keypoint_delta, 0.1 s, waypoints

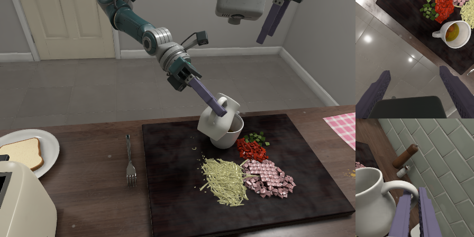R 113 345 397, 63 28 -73, -43 -65 -63, 11. L 258 280 641, -16 99 -3, -56 -11 -82, 80. Camera 578, 5 69 73, 100 -7 0

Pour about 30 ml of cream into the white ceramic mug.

R508508518488474479499483497 L500499500
